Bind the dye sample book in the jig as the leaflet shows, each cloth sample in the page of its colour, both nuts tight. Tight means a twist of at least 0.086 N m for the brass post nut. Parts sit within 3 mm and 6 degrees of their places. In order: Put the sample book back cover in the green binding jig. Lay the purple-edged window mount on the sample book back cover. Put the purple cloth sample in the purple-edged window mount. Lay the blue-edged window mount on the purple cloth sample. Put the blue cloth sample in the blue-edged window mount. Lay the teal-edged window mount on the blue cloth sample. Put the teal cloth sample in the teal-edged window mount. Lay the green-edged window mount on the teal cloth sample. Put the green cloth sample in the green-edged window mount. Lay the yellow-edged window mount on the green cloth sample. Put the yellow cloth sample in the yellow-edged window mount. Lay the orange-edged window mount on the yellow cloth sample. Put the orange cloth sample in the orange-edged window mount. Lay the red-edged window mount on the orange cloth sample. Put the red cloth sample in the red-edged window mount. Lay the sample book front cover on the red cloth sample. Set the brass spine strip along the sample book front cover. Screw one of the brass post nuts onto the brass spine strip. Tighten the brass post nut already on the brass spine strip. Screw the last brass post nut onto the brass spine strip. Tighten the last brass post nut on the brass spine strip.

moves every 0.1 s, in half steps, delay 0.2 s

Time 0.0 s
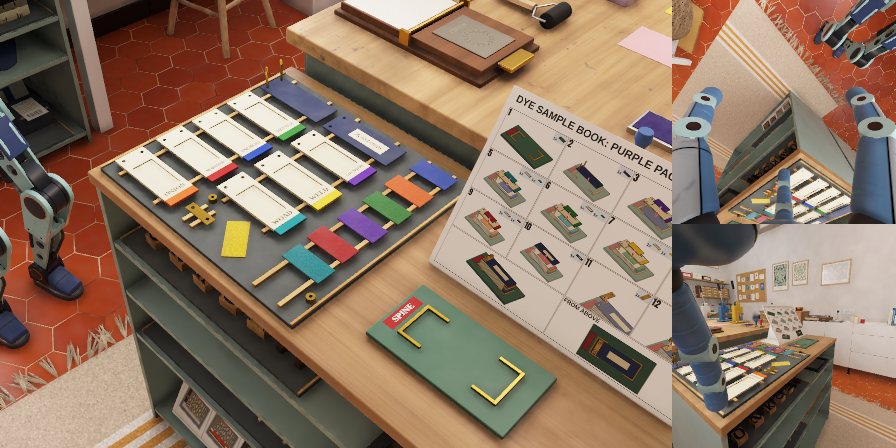C545 R340681492500600501554500584142t500418647i571541647m429541647e318562555

hold
R502492500
R502478498e500478500
R502464498e501458494
R505462497e502450490
R502478498500500500500e502462490
R496492501500500500500e501482494
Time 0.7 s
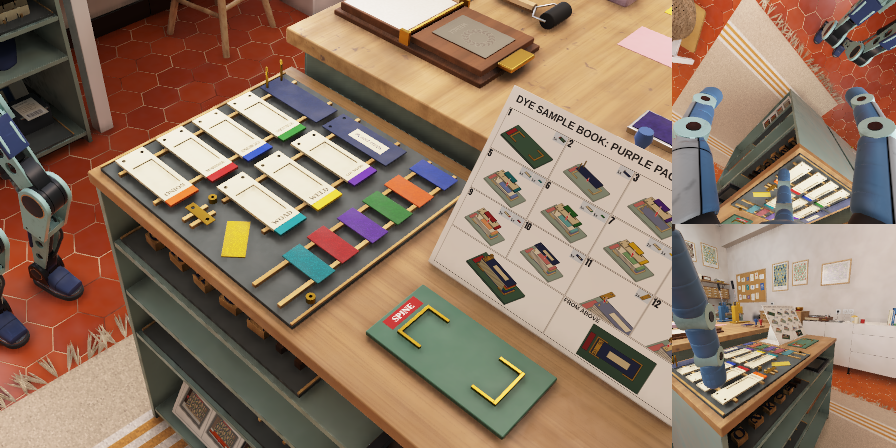C545 R341674492500600500554500584142t500418647i571541647m429541647e318557555

R493502505
hold
hold
hold
hold
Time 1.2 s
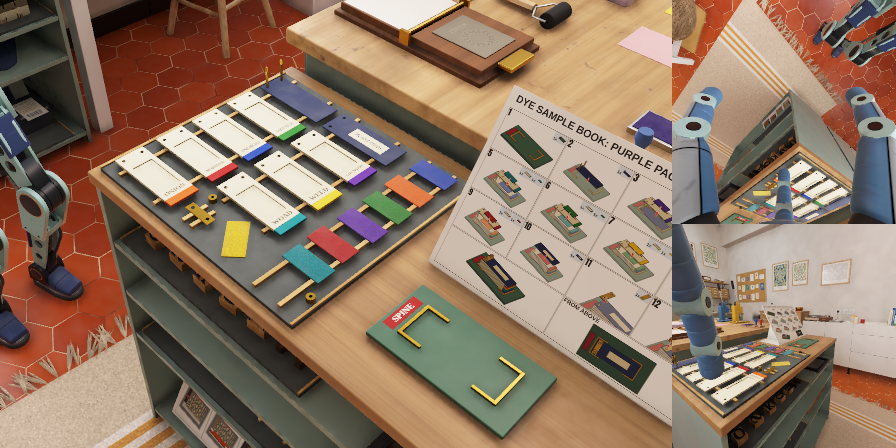C545 R340673493500600500554500584142t500418647i571541647m429541647e318552553

B500499501
B501497503
R498500500 B502495505
B502493508
B503491510
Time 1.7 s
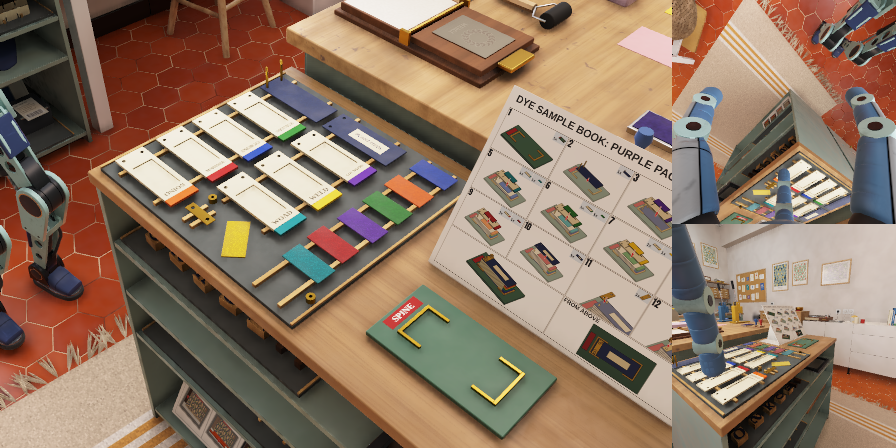C545 R341673492500600500553500585142t500418647i571541647m429541647e318552553

B504489512
B504487514
B504486517
B505484519
B506482521
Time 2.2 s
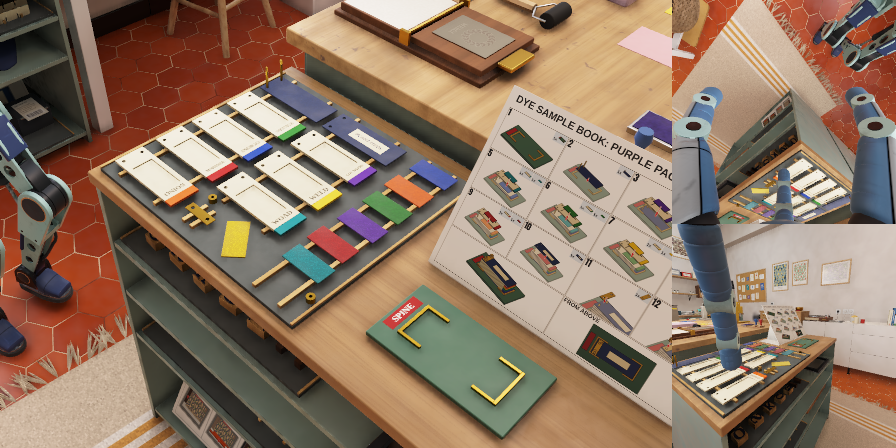C545 R343673488500600500549500587142t500418647i571541647m429541647e318552548

B507480523
B507478525
B508476527
B509475528
B509473530
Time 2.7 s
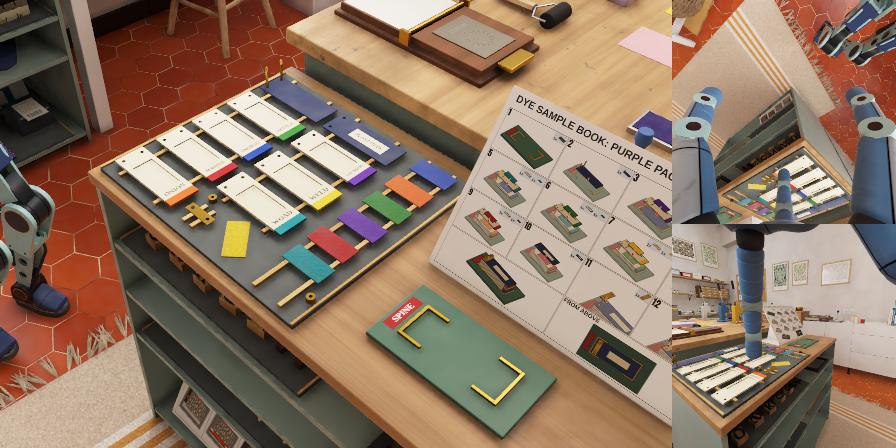C545 R350673481500600500542500591142t500418647i571541647m429541647e319552540

B509472532
B510470534
B511469535
B511468536
B511467538
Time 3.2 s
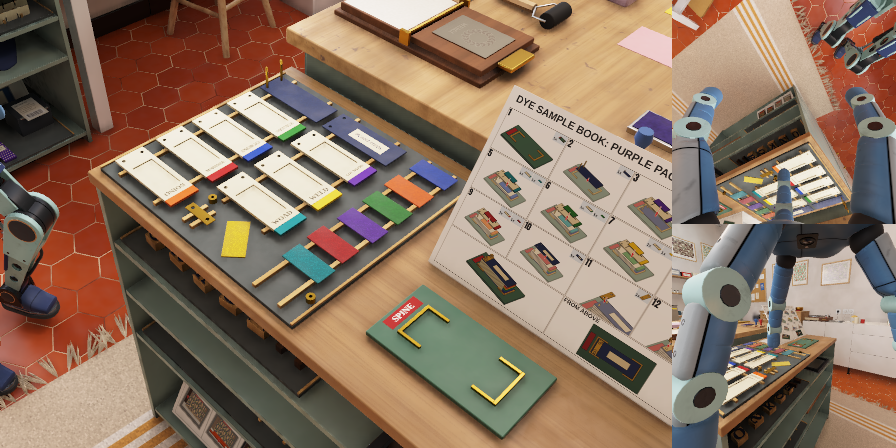C545 R359673472500600500530500595142t500418647i571541647m429541647e321552527

B512466539
B512465540
B512464541
B513463542
B513463543
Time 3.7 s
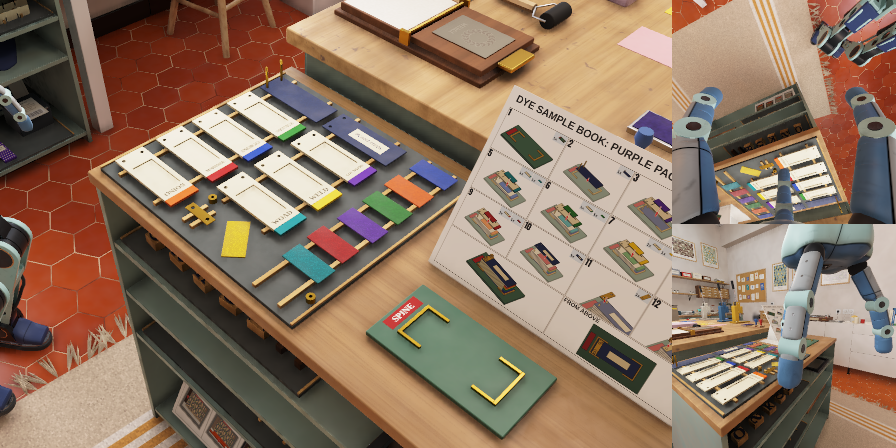C545 R372673462500600500515500599142t500418647i571541647m429541647e327552511

B514462544
B514461544
B514461545
B513461545
B514460545
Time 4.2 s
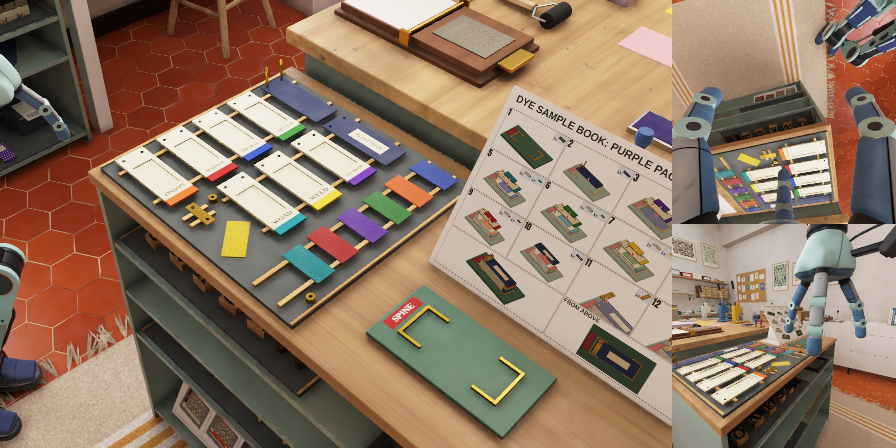C545 R389673454500600500499500600142t500418647i571541647m429541647e335552495

B514460545
B514461544
B514461545
B514461545
B513461544
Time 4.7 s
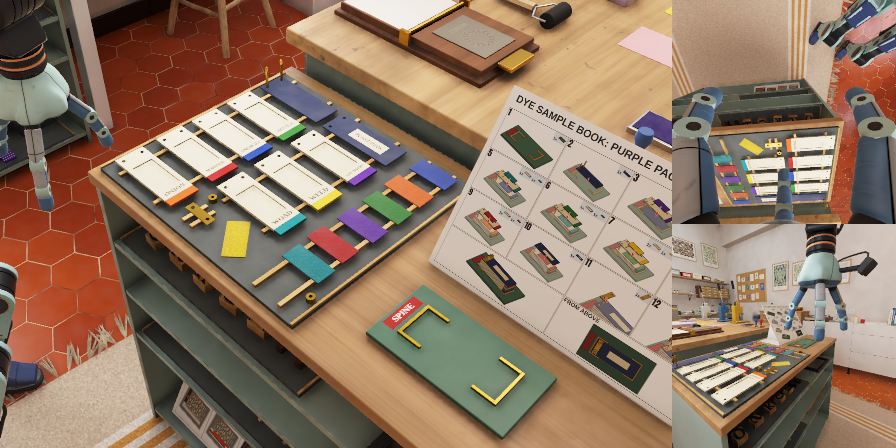C545 R407673449500600500481500598142t500418647i571541647m429541647e347552480

B513462544
R500500500 B513463543
B513463542
B513464541
B512465540
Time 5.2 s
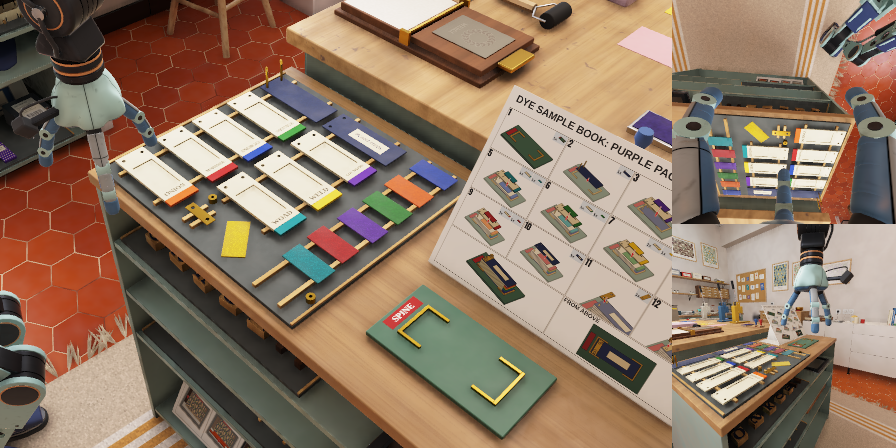C545 R424673447500600500465500594142t500418647i571541647m429541647e361552467

B512465539
B511467538
B511468537
B511469535
B510470534
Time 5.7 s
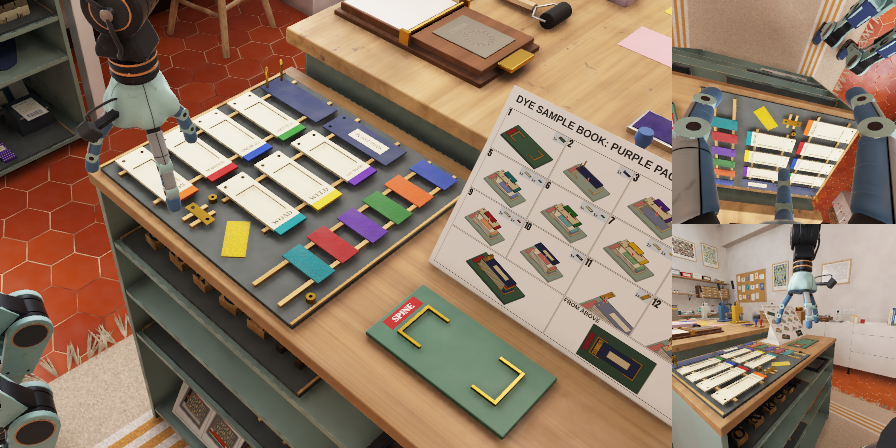C545 R441673448500600500451500587142t500418647i571541647m429541647e375552458

B509472533
B509473531
B509474529
B508476526
B507478525
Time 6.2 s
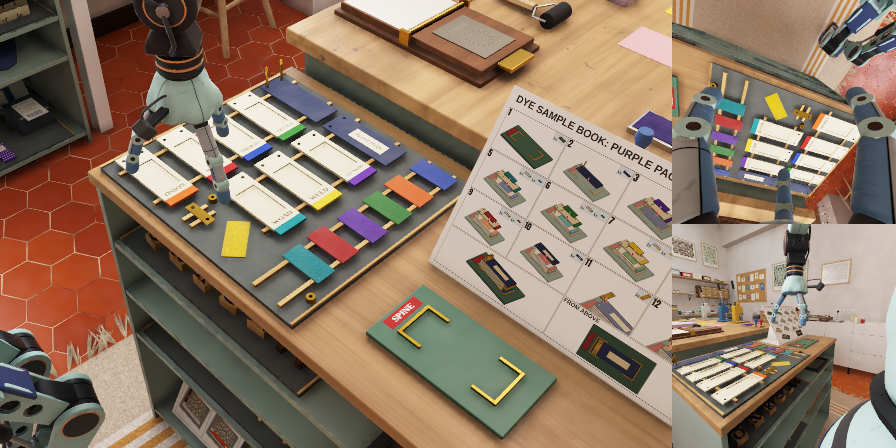C545 R454673450500600500441500580142t500418647i571541647m429541647e388552452

B507480523
B506482521
B505483519
B505485517
B504487515
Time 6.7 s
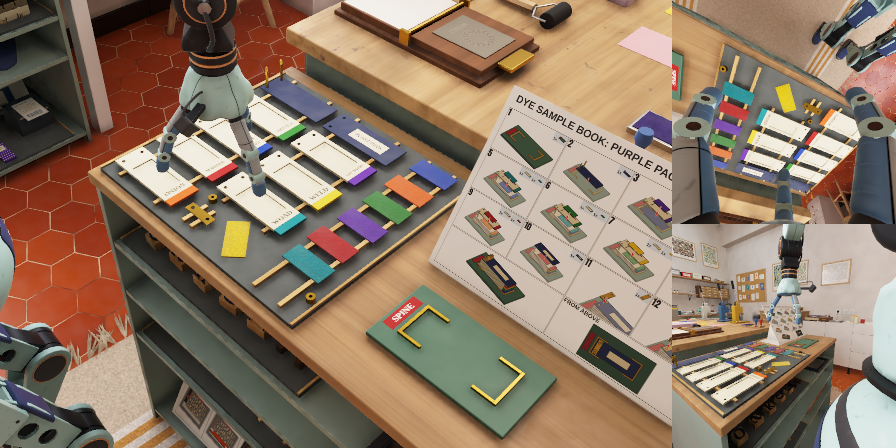C545 R464673453500600500434500575142t500418647i571541647m429541647e398552448

B504489513
B503491511
B502493508
B501495505
B501497503
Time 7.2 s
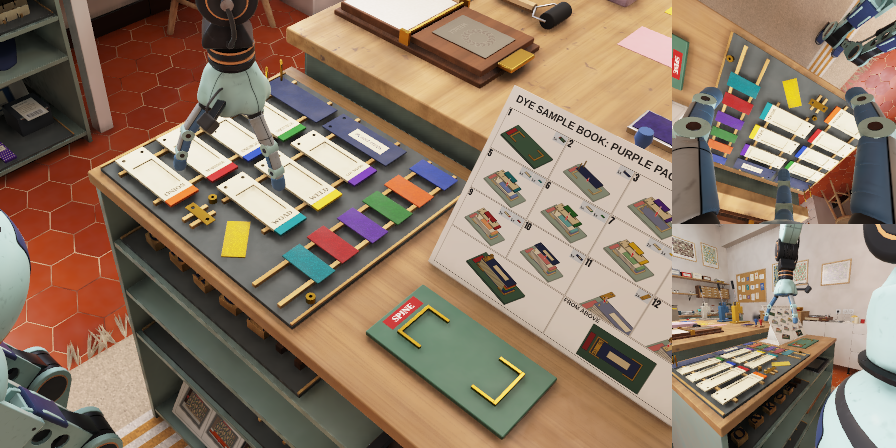C545 R469673455499600500430500571142t500418647i571541647m429541647e403552447

hold
hold
hold
hold
hold
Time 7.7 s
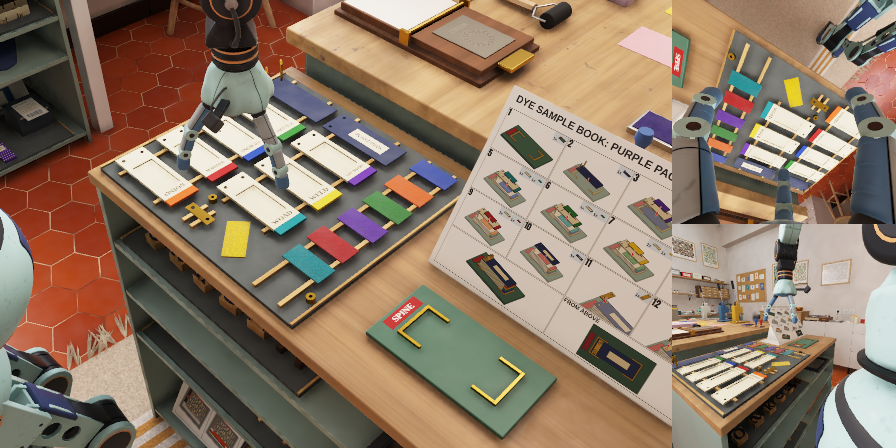C545 R469673456500600500429500571142t500418647i571541647m429541647e405552447

Rt500501500i499499500m501499500
Rt500502500i495497501m505497501
Rt500502500i481489506m519489506
Rt500503500i481489505m519489505
Rt500504501i481489504m519489504
Rt500505501i481489502m519489502
Rt500505500i481489500m519489500
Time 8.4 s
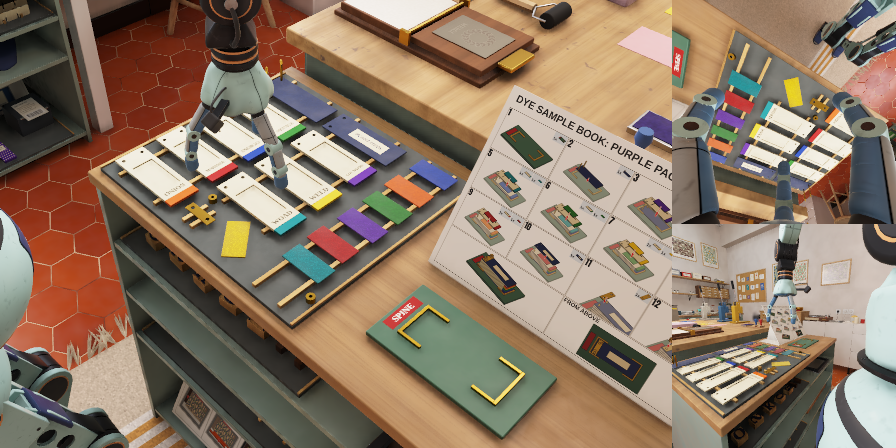C545 R469673455500600500429500571123t500421647i556532651m444532651e405552447

Rt500505500i485492499m515492499
Rt500507500i490495498m510495498
Rt500510500i493496497m507496497
Rt500512499i494497497m506497497
Rt500509499i495497497m505497497
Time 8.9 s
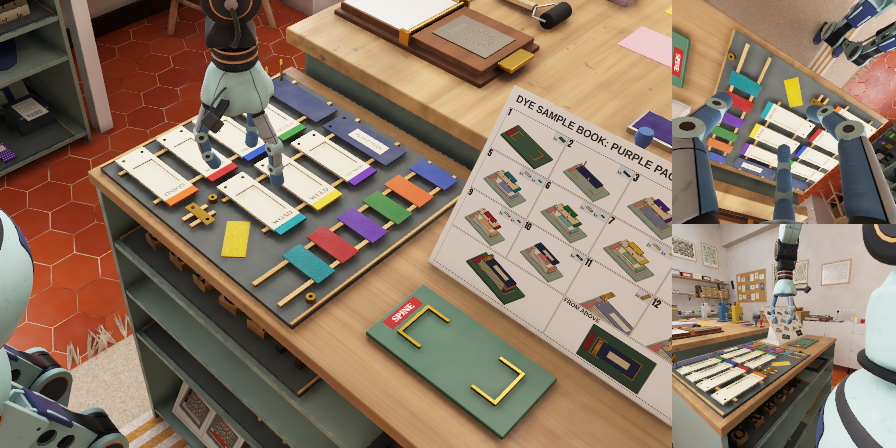C545 R469673455500600500429500571080t500430648i532519652m468519652e405552447

Ri495497497m505497497
R500500502i498498498m502498498
R502502514i498499499m502499499
R506506529500502500500
R509510548500508500500
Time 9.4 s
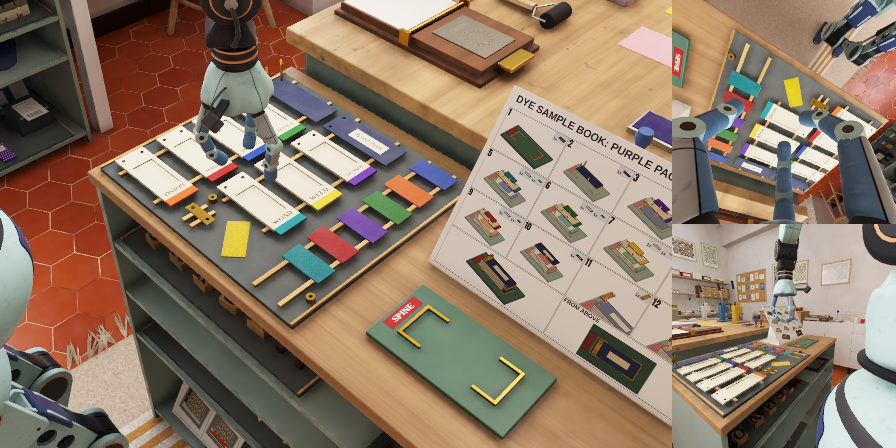C545 R469673456500600500429500571059t500442647i524514647m476514647e405552447

R511512562500516500500
R511514575500526500500
R512516579502532500500
R513516583502534500500
R513514583502534500500
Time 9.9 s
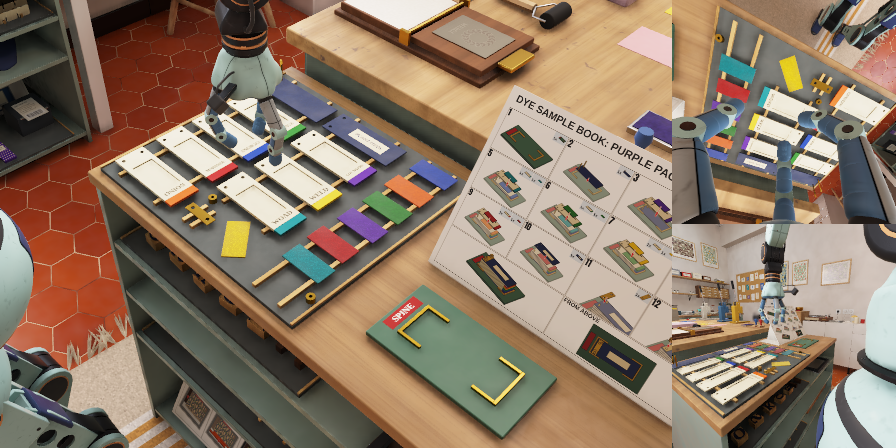C545 R472675470499600499438500579058t500442647i523514647m477514647e409556453

R513514583500534498500
R513516583500536498500
R513516583502536500500
R513516583502534500500
R513516583502534500500
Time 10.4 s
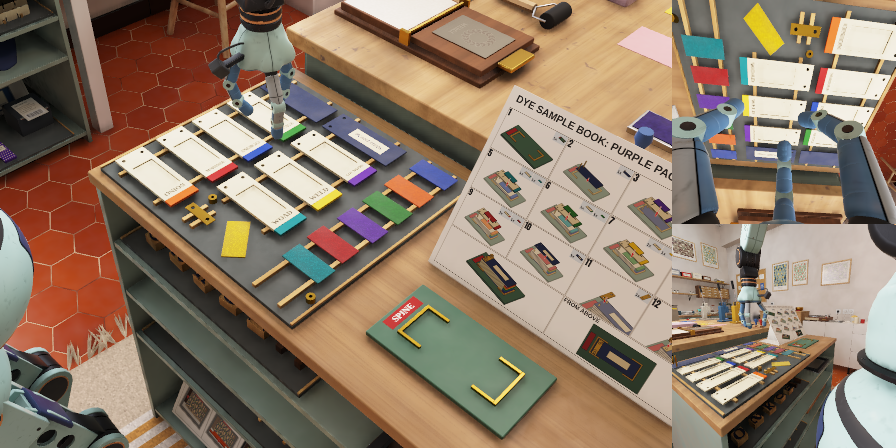C545 R476680493500600499468501595058t500442647i523514647m477514647e414563463

R514514581502534498500
R512516581502534498500
R512516581502534500500
R514518581502534500500
R514522581500534498500
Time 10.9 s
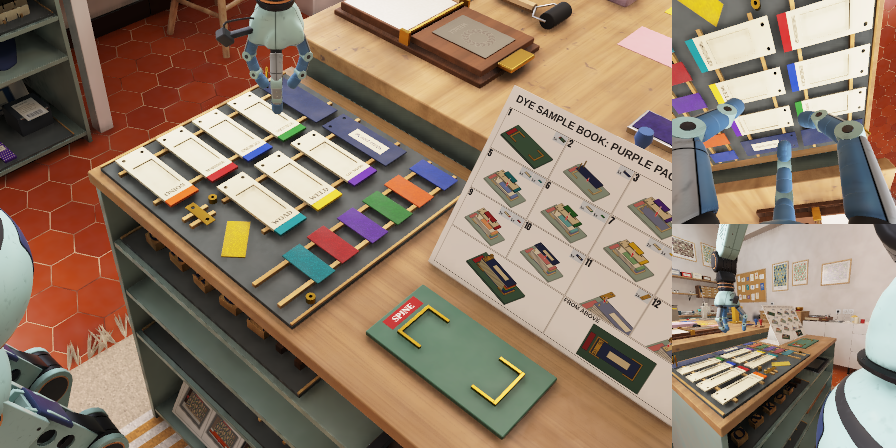C545 R479684516500600500501500600058t500442647i523514647m477514647e420573475

R512526579500536498500
R512530579502536500500
R513536575502534500500
R513542573502534498500
R511546573502534498500
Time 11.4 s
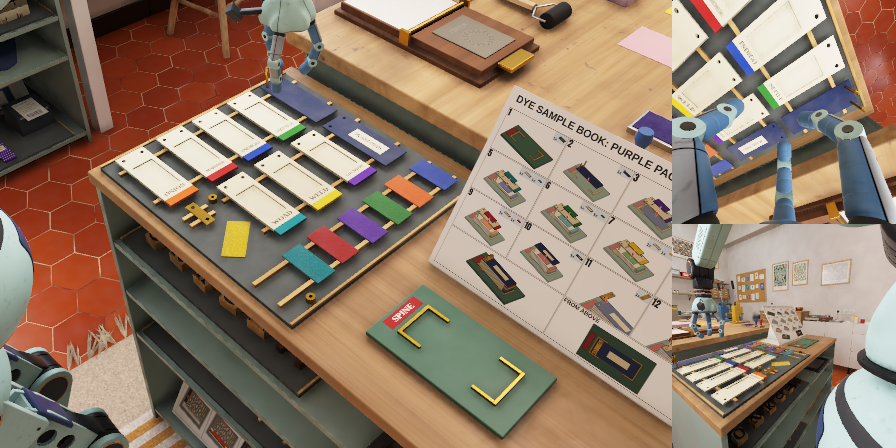C545 R483690538499600499534501594058t500442647i523514647m477514647e424589488

R510548568502534498500
R509550560502532498500
R510548550502528500500
R507542533500518500500
R503536519500508498500
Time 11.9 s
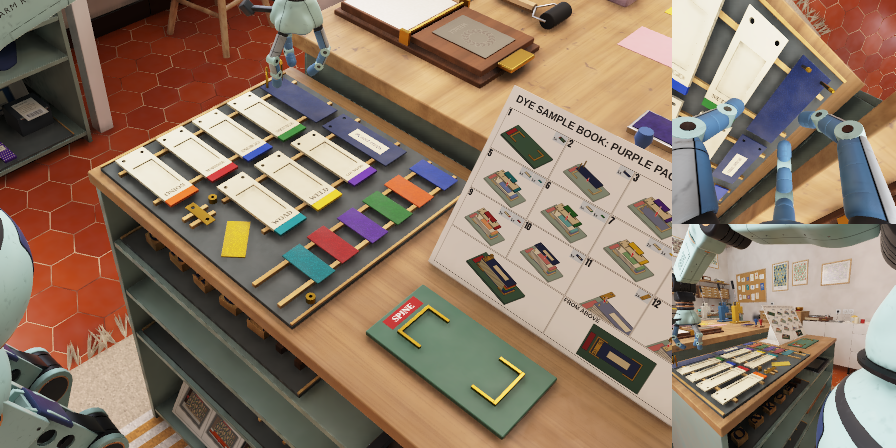C545 R486703557500600500563500578058t500442647i523514647m477514647e427613499

R503518509502504498500
R502506502
hold
hold
R507504495
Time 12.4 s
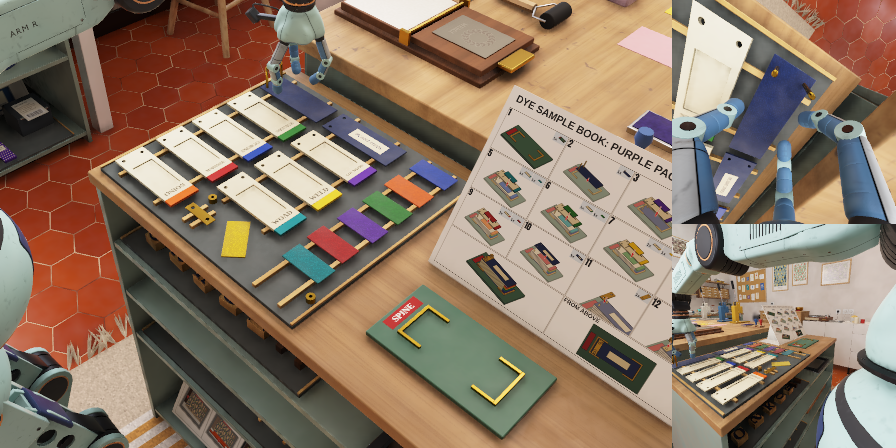C545 R487710562500600500570500572058t500442647i523514647m477514647e428627501

R513510492500502498500
R509516495
R502518498
R500520500
R502518500
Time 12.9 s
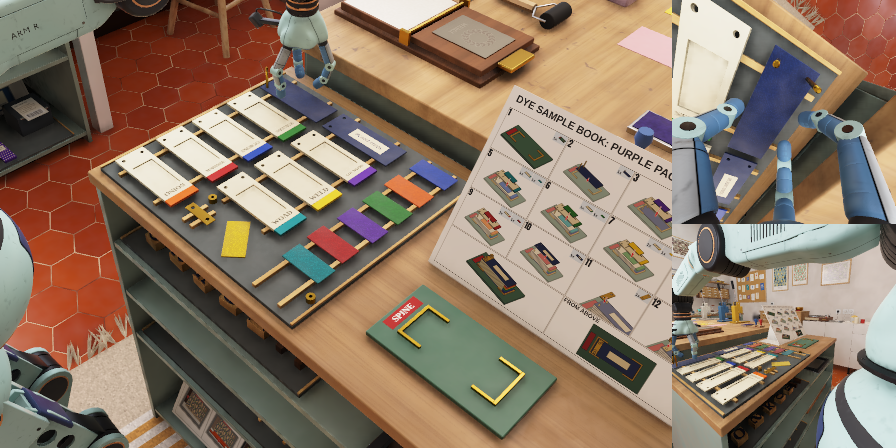C545 R489713561501600500570499571058t500442647i523514647m477514647e429629501

R502514500
R500510500
hold
hold
hold
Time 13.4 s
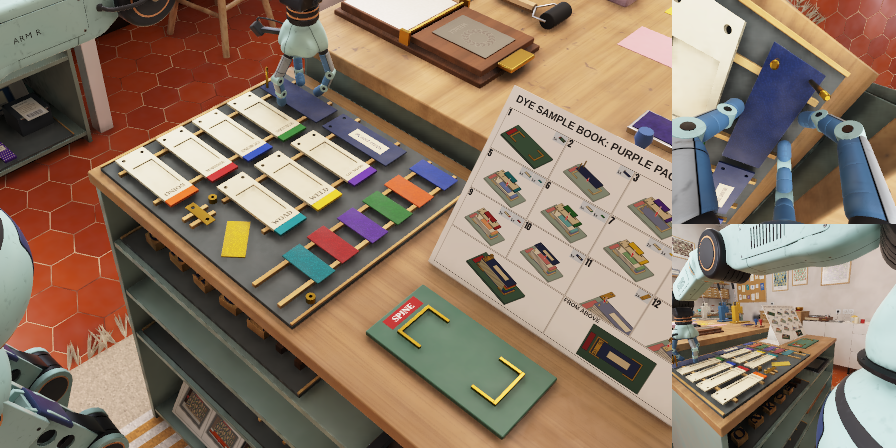C545 R489717561501600500570499571058t500442647i523514647m477514647e429632501

Rt500514500i497498501m503498501
Rt500515500
Rt500515499i497497501m503498501
Rt500515499i498496501m503496501
Rt500515498i498495501m502495501
Rt500514498i499494501m501494501
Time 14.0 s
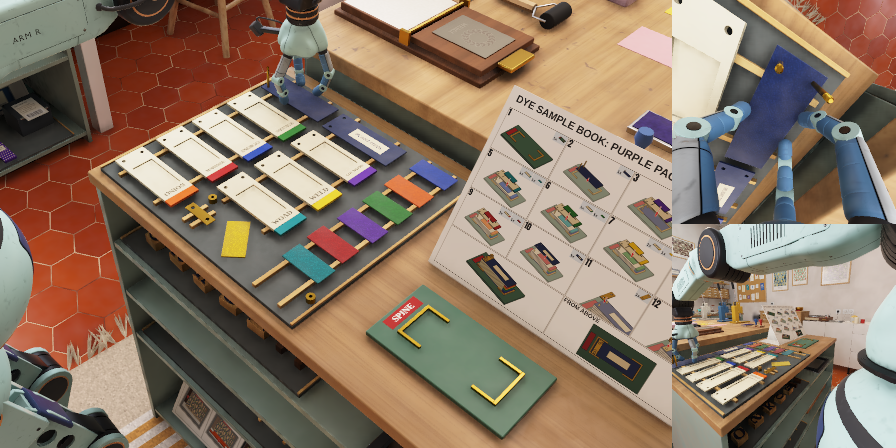C545 R489716561501600500570499571050t500452647i522514649m479514648e429632501

Rt500515497i499492500m501492500
Ri498491499m502491499
hold
hold
R500502500
R500494500
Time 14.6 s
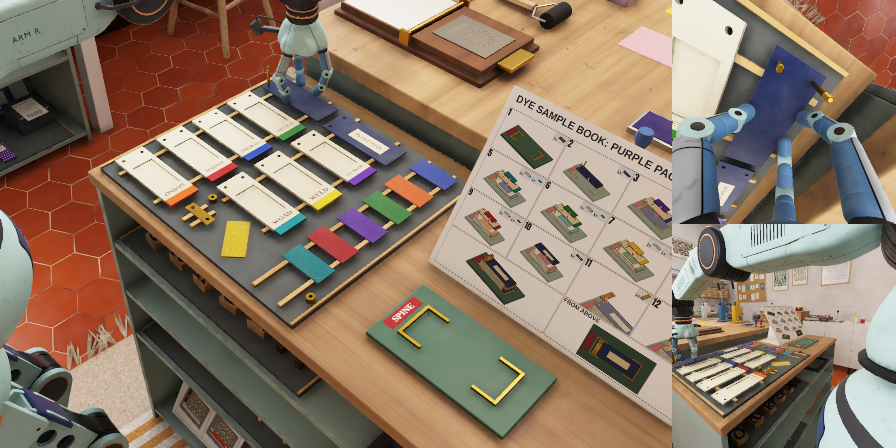C545 R489716561501600501570499571047t500455647i521513650m479513650e429631501

R500480500
R500466500
R500462500
R500468500
R500482500
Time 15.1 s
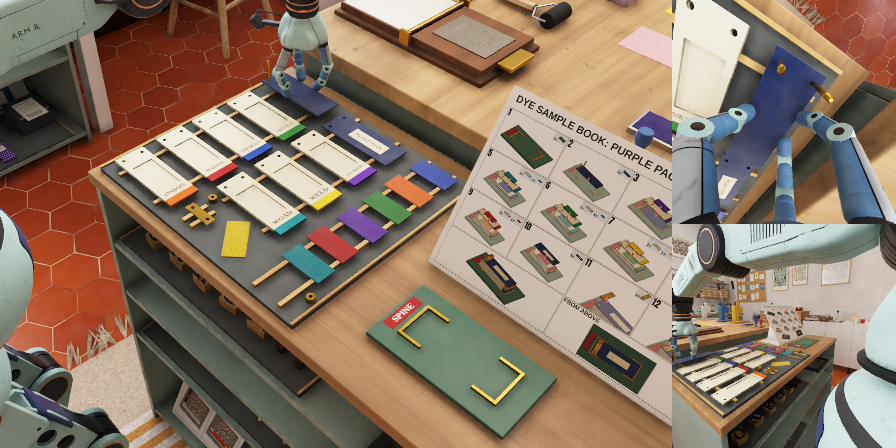C545 R489712561501600500570499571047t500455647i521513651m479513651e429628501

hold
hold
hold
B500499500
B499494500
B497488500
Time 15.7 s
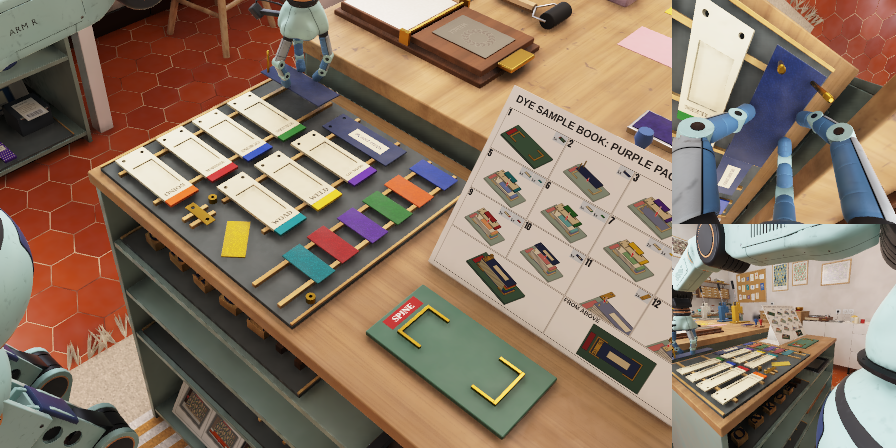C545 R489708561501600500570499571047t500455647i521513651m479513651e429626501

R501498496 B495482500
R501498496 B494476500
B494471500
B493468500
B493467500
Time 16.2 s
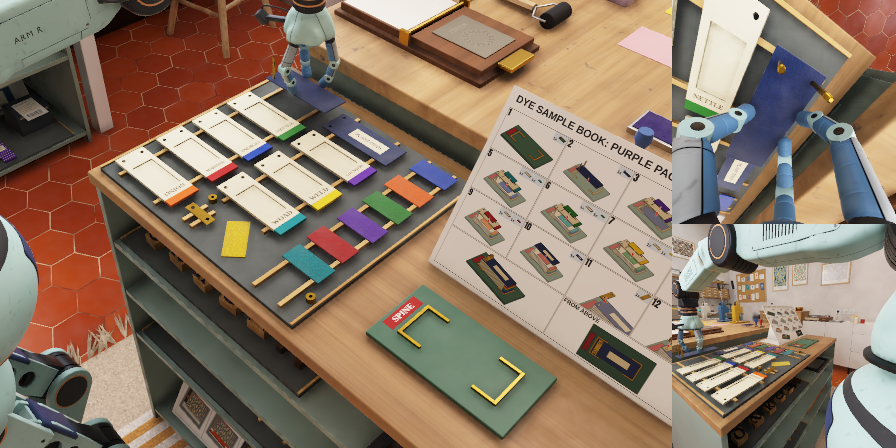C545 R493707554501600500570499571047t500455647i521513651m479513651e433625494

B492467500
B492467500
B493468500
B494471500
B495476500
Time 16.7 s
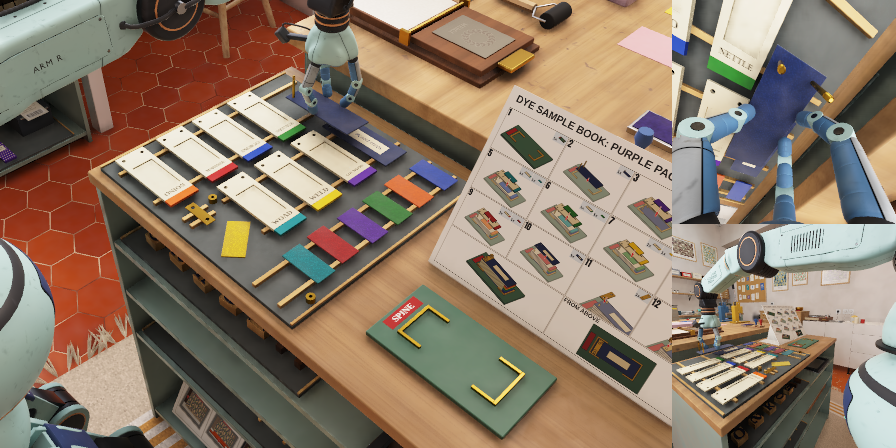C545 R503707539501600500570499571047t500455647i521513651m479513651e443625478

B495481500
B497486501
B498492501
B500496500
B502494499
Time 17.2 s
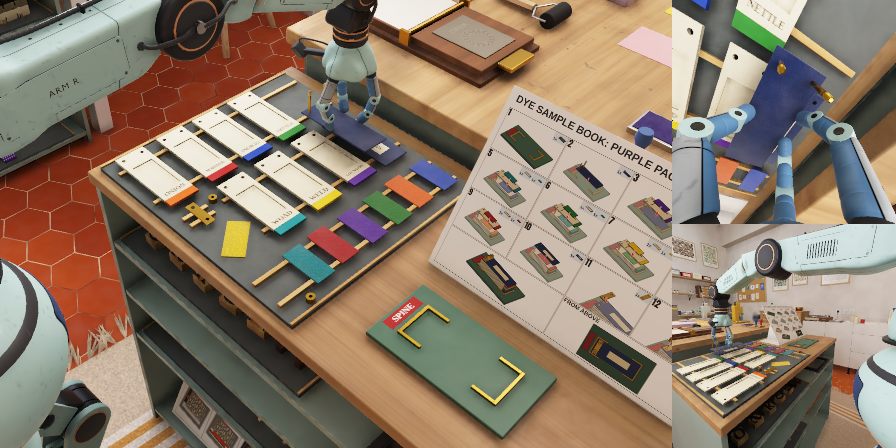C545 R510707528501600500570499571047t500455647i521513651m479513651e449625467

B505487500
B507479500
B508473500
B509470500
B510468501
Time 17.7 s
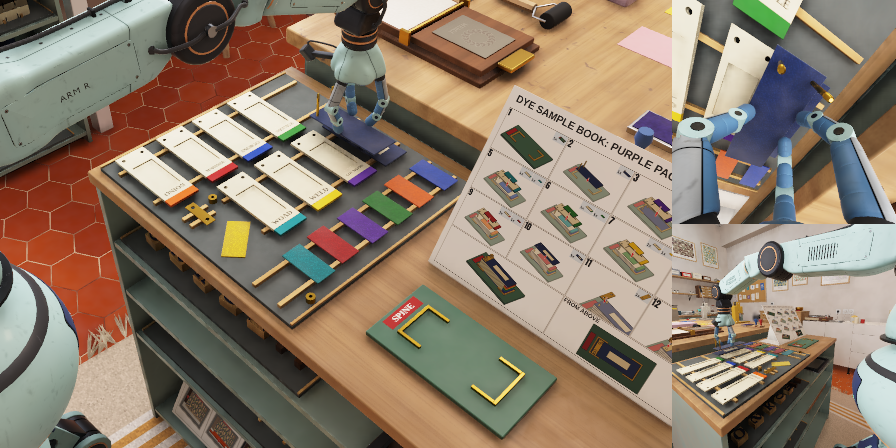C545 R515707525501600500570499571047t500455647i521513651m479513651e455625465

B510468501
B509471500
B507476500
B505482500
B504489500
